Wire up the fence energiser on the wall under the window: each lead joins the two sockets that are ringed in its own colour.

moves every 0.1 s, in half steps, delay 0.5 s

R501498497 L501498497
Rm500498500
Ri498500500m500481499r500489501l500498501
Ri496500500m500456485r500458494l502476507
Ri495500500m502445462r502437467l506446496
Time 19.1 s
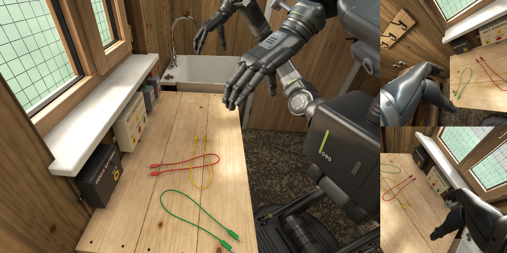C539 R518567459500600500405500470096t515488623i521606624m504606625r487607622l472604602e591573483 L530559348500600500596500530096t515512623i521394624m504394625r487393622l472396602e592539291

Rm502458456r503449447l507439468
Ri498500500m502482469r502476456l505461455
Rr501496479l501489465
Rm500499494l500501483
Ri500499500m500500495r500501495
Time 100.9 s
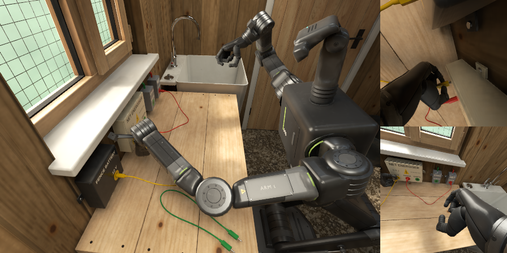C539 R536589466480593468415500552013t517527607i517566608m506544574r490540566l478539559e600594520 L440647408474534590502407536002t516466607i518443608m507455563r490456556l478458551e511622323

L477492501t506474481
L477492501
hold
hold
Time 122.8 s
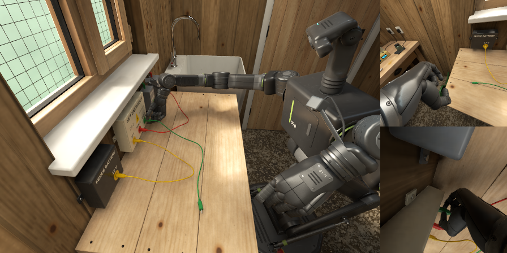C539 R443647442452533419505593535002t516535606i518559609m507545563r490543556l478541550e537620498 L537599312480592532584500554013t517473607i517434607m507457574r490460566l478461559e614598262

R554484525501496502500t500495500i499506499m500498507r500498506l500499503
R556484510506488500500t501498499i500503499m500498508r500499505l501498506e526486536
R558484484515476500500t501500500m500500506r500499503l500499503
R556486451523466499500m500500504r500498504
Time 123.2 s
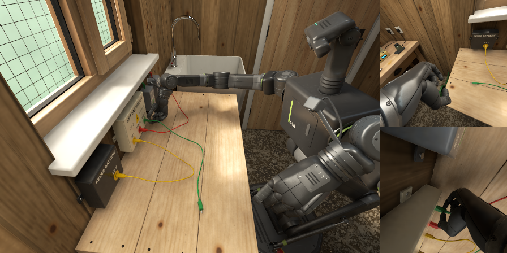C539 R446647441452533418504593535006t516533606i518561609m507545563r490543556l478541550e539620500 L537600312480593532584500554013t517473607i517434607m507457574r490460566l478461559e614598262

R553488430528458502500m500501503l500500502
R549490417530454503500r500499503
R546494414532452507500
R543496413530452509500r500501501l500500502
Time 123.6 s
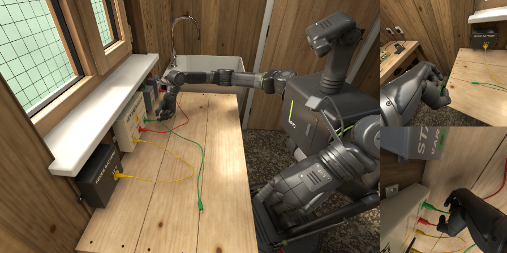C539 R457644443458536417501592539013t517527606i517567608m507543571r490541561l478540556e545619508 L537599312480593532584500554013t517473607i517434607m507457574r490460566l478461559e614598262

R544498408531452511500r500501501
R542498409530452514500r500501501e463482445
R542498407528452516500l501500501e464478440
R540500407525452519500
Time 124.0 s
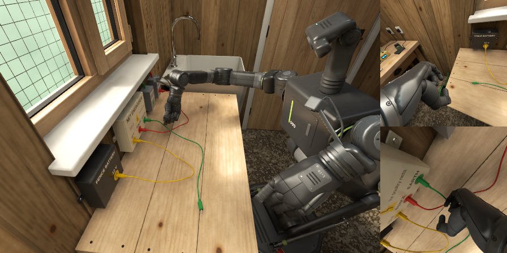C539 R468643428481552417486583554013t517527606i517567608m507544574r490539565l478540557e540616502 L537599312480593532584500554013t517473607i517434607m507457574r490460566l478461559e614598262

R541500405523452520500
R539502406522452522500
R541504405520452523500
R541506405519452526500
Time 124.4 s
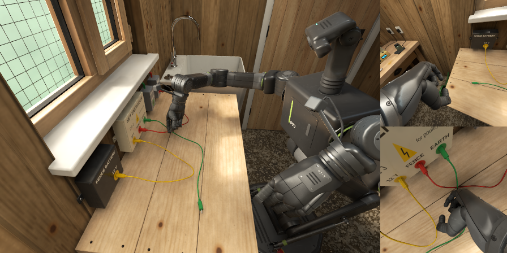C539 R476644411501567425461569561013t517527606i517567608m507544574r490540566l478540559e533613492 L537599312480593532584500554013t517473607i517434607m507457574r490460566l478461559e614598262

R541506405515452529500e481486435
R541508405514452529500
R540508407512454530500
R541512405509454529500
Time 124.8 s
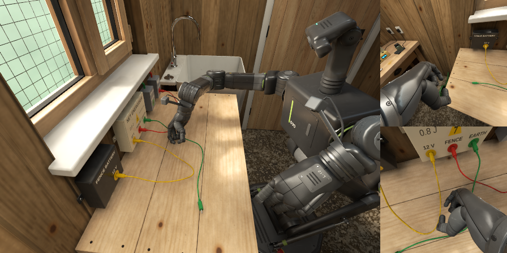C539 R484645393513578439434553554013t517527606i517567608m507544574r490540566l479540560e527611479 L537599312480592532584500554013t517473607i517434607m507457574r490460566l478461559e614598262

R539514406505452530500
R540518407503454530500e496504442
R538520410502454531500e497506446
R536522417498458528500e499510450
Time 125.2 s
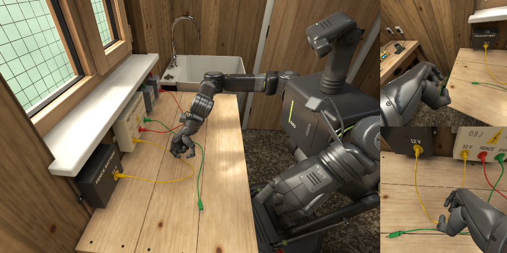C539 R491647376515586452412534534013t517527606i517567608m507544574r490540566l479540560e524609467 L537599312480592532584500554013t517473607i517434607m507457574r490460566l478461559e614598262

R531528425497462524500e502518455
R525532441497472518500
R518532458498480513500
R512524477498490507500
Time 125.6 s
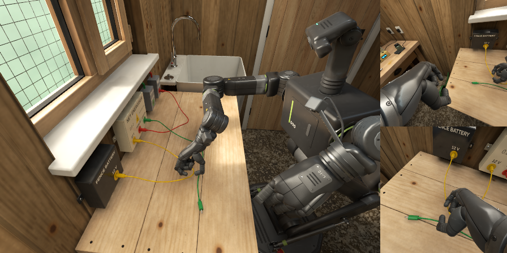C539 R498651358511591459401514506013t517527606i517567608m507544574r490540566l479540560e523610455 L537599312480592532584500554013t517473607i517434607m507457574r490460566l478461559e613598262

hold
hold
hold
hold
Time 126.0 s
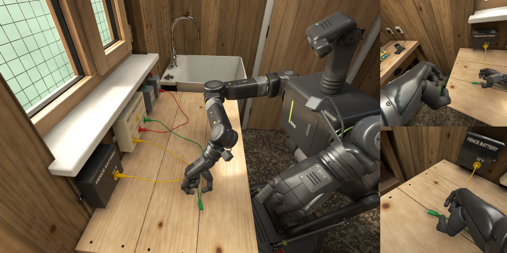C539 R503657345508591460401502485013t517527606i517567608m507544574r490540566l479540560e524614448 L537599312480592532584500554013t517473607i517434607m507457574r490460566l478461559e613598262

hold
R501496504
R499496504
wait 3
R503508495498502501500
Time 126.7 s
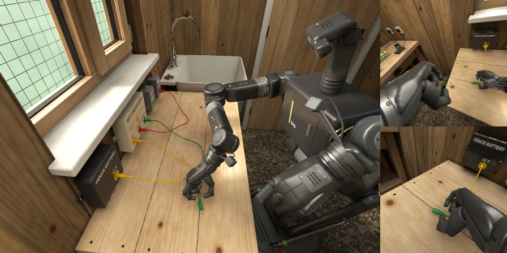C539 R503659344507591460401500484013t517527606i517567608m507544574r490540566l479540560e524615448 L537599312480592532584500554013t517473607i517434607m507457574r490460566l478461559e613598262

R503520489499506503500
R504528486
R503526489
R502520493
R503516495
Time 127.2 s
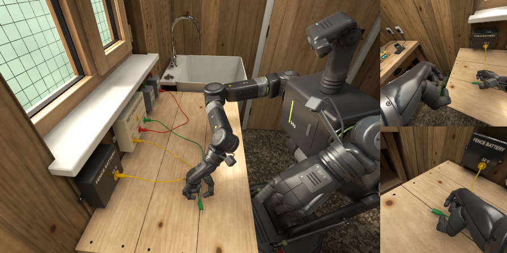C539 R503659344507591460401500484013t517527606i517567608m507544574r490540566l479540560e524615448 L537599312480592532584500554013t517473607i517434607m507457574r490460566l478461559e613598262

R501510497500500500500
R502506499
R502502499
hold
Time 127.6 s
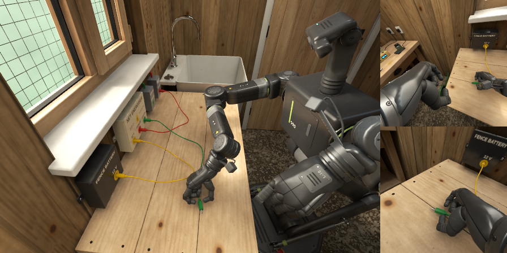C539 R503664342505591459401499486013t517527606i517567608m507544574r490540566l479540560e525619445 L537599312480592532584500554013t517473607i517434607m507457574r490460566l478461559e613598262

hold
hold
Rt500504501i500495500
hold
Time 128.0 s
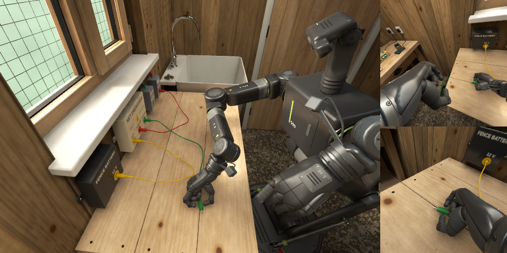C539 R503666341505591459401500486013t517528606i517567608m507544574r490540566l479540560e525619444 L537599312480592532584500554013t517473607i517434607m507457574r490460566l478461559e613598262

Ri500495500
Rt500503500i501495500
Ri501495500
Rt500502500i501495500
Rt500503499i500495498
Rt501515493i502486492m500500497r500500498l500500498
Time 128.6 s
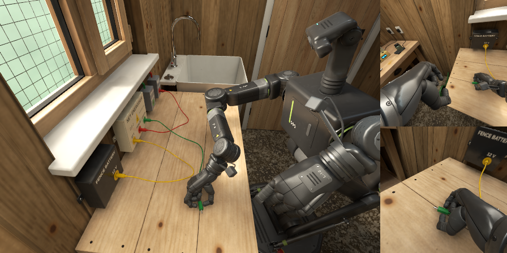C539 R503666341505591459401500486008t518531606i518562608m507544574r490540566l479540560e525619444 L537599312480592532584500554013t517473607i517434607m507457574r490460566l478461559e613598262

Rt503524486i505478484r500500497
Rt503527483i504476481m500500497l500500497
Rm500500497r500500497
Rm500500497r500500497l501501498
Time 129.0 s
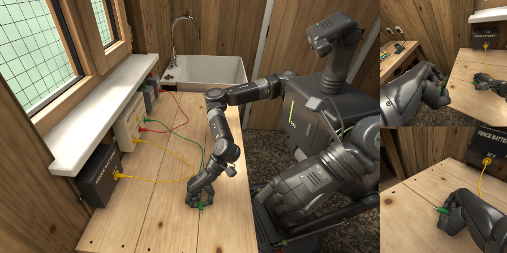C539 R503666341505591459401500486004t518532606i518558608m507544574r490540566l479540560e525619444 L537599312480592532584500554013t517473607i517434607m507457574r490460566l478461559e613598262

Ri505476482m500500497r500500497l501501498
Rm500500497r500500497l501501498
hold
R499498504m500500497r500501497l500500498
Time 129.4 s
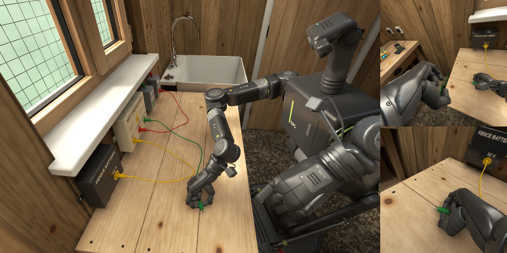C539 R503666341505591459401500486001t517534605i519557607m507544570r490540563l479540557e525620443 L537599312480592532584500554013t517473607i517434607m507457574r490460566l478461559e613598262

R498484513501504497500
R495466525501508496500m500500497l500500498e494476513
R487452546501518491500t504524484i505477483m500501498r499501498l500501498e491468526
R482452569501526485500t503520487i504480486m500501498e492468540
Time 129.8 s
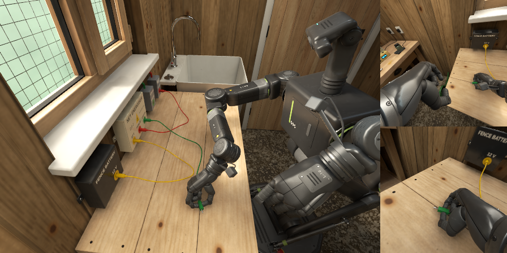C539 R503666341505591459401500486001t517535606i519557607m507544567r490540559l479541554e525620444 L537599312480592532584500554013t517473607i517434607m507457574r490460566l478461559e613598262

R475456592502536479500t503516491i503484490m500501497r499501498l500501498e494476554
R471460606502540474500t503514492i503485491m500501498l500501499e495480564
R468466615500544473500t503517490i503482489r500502499e500484571
R466470618499546471500t503520488i504480486m500500501e503488575
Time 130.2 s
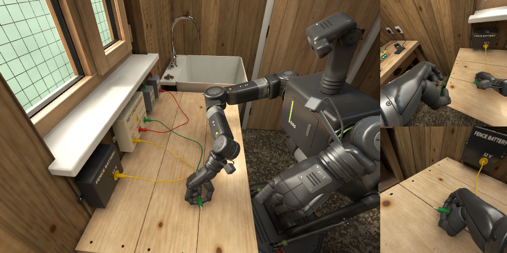C539 R502661345506591460400502492001t516535606i519557608m507544563r490541557l479541552e524616446 L537600312480592532584500554013t517473607i517434607m507457574r490460566l478461559e613598262

R465474620495546472500t504522486i505478484r500501500e509492579
R466478622495546472500t504524483i505476481l500499500e513496580
R466482624491546473500t505525482i506475480e518498582
R466484624490546474500t504524484i505476482e522500583
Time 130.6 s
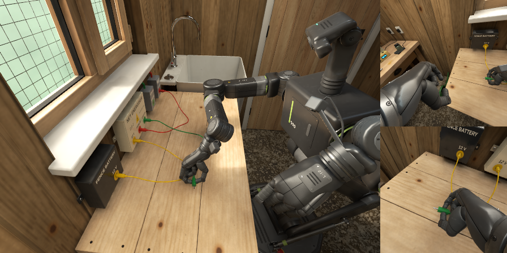C539 R497654363509590458403518516002t517534606i518557608m507546561r490542555l478542550e523612458 L537600312480592532584500554013t517473607i517434607m507457574r490460566l478461559e613598262

R466486624488546475500t503520488i504480486m500500499e526502582
R466488622486546475500t502516491i503483489r500501499l500501499e530504581
R464488625484546478500t502511494i502487492e534504579
R464490625483546478500e540506578
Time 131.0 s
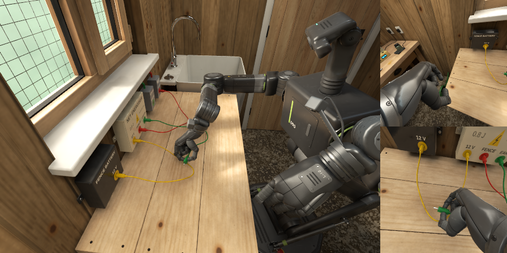C539 R490650385512587451417535543002t517535606i519557608m507545562r490543555l478542550e526611474 L537599312480592532584500554013t517473607i517434607m507457574r490460566l478461559e614598262

R464490625481546481500m500500501r500500501l501500501e543504575
R466494624477546482500e545506569
R466496622476546485500e546506565
R464496625477546486500
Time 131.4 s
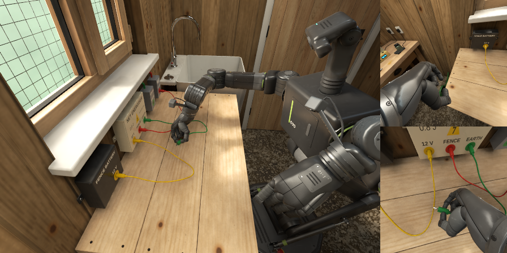C539 R483647408509580440440552561002t517534606i520557608m507545561r490544555l477542550e531612490 L537600312480592532584500554013t517473607i517434607m507457574r490460566l478461559e613598262

R464496623475544489500
R464498623474544490500
R463500621472544492500
R463502619473544494500
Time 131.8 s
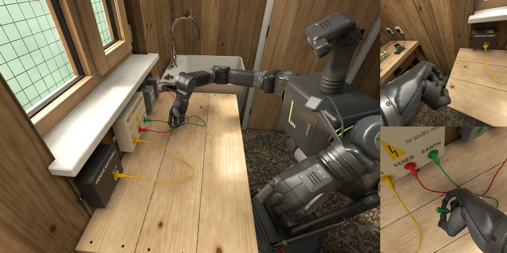C539 R476646431498570429467567567002t516534606i523557608m507545562r490544555l478542550e540613503 L537599312480592532584500554013t517473607i517434607m507457574r490460566l478461559e614598262

R463502613476542497500t504515492i499484490r500499500
R464506604477540499500t504514493i499486491e529500524
R465506589480534502500t504516491i500483489
R469508573484528501500t504519489i503481487
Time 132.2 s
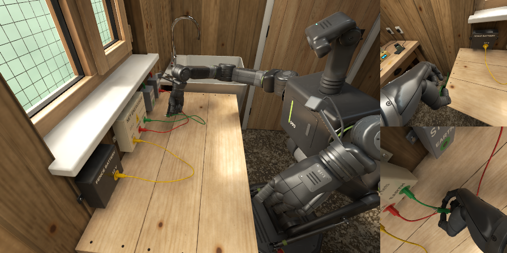C539 R469645454480558421491579560002t516534606i523557608m507545562r490544556l478542551e549614512 L537599312480592532584500554013t517473607i517434607m507457574r490460566l478461559e614598262

R470510552490520501500t503515491i503485490
R476510535494514502500t502512494i502487493
R484506516496506501500
Ri502487492
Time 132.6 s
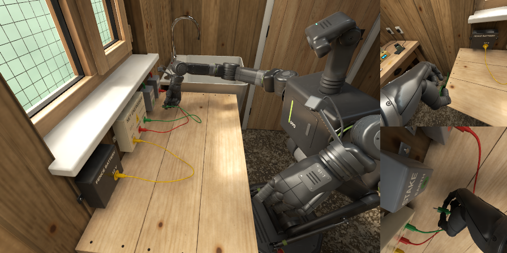C539 R461646474460546420506588547002t518534606i519557608m507545562r490543556l478542551e554615517 L537599312480592532584500554013t517473607i517434607m507457574r490460566l478461559e614598262

hold
hold
hold
hold
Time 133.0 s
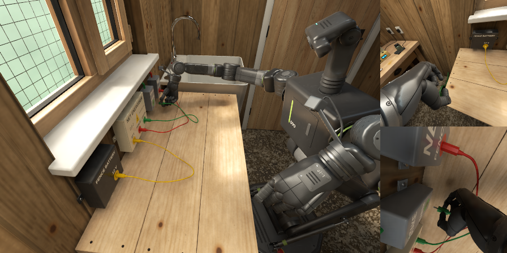C539 R455648482452541422510590542002t518534606i521557609m507545562r490543556l478542551e554616517 L537599312480593532584500554013t517473607i517434607m507457574r490460566l478461559e614598262

hold
R503498497
hold
hold
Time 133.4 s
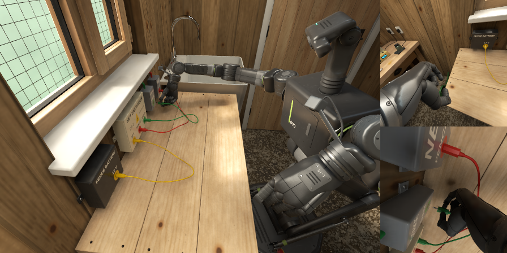C539 R455648481452541422510591541002t518534606i520557608m507545562r490543556l478542551e554616517 L537599312480593532584500554013t517473607i517434607m507457574r490460566l478461559e614598262

hold
R492494501
R484492501499500498500
R481492500
R485496500
R490498501
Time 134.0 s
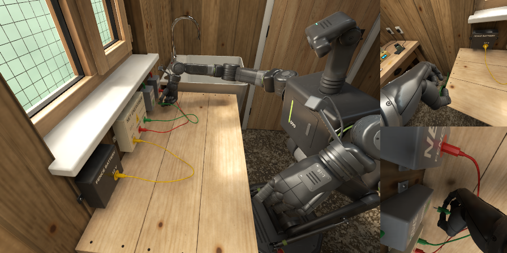C539 R455648481452541422510591541002t518534606i520557608m507545562r490543556l478542551e554616517 L537599312480593532584500554013t517473607i517434607m507457574r490460566l478461559e614598262

R492496502
R494496500
R496496499
Rt502513494i502485490
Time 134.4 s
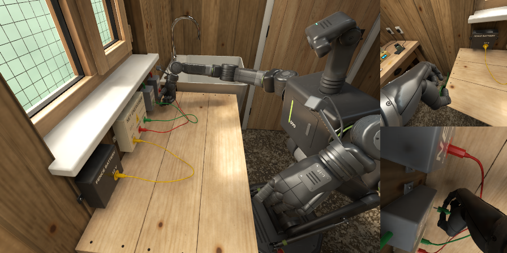C539 R452648481453541422511591541002t518534606i520557608m507545562r490543556l478542551e551616514 L537599312480593532584500554013t517473607i517434607m507457574r490460566l478461559e614598262

R498498501t503516492i503483488
Rt503519490i504481486
Rt503521487i505479484
Rt504523485i506477482
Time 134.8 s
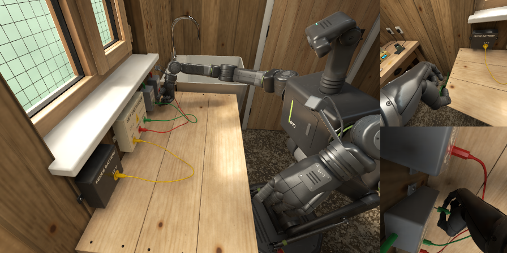C539 R451647481452541422511591541002t518534606i520557608m507545562r490543556l478542551e549616513 L537599312480593532584500554013t517473607i517434607m507457574r490460566l478461559e614598262

R498498501t504526483i506476480
R496496501
R492494502t504525484
R490494501
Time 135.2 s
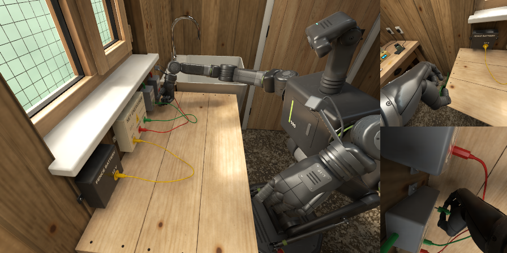C539 R450647481452541422510591541002t518534606i518557608m507545562r490543556l478542551e549616513 L537599312480593532584500554013t517473607i517434607m507457574r490460566l478461559e614598262

R487494500
R487492500
R487492500
R485492500
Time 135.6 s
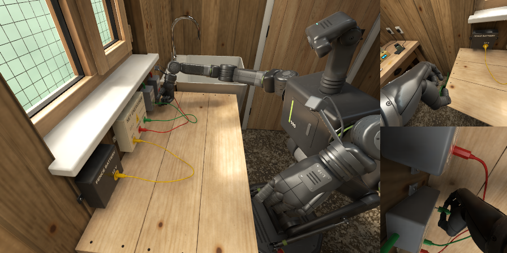C539 R450647482452541422511591541002t517535605i519557607m507545562r490543556l478542551e549616512 L537599312480593532584500554013t517473607i517434607m507457574r490460566l478461559e614598262

R481492500
R479490500
R483490499
R485490500t505524484i506475482
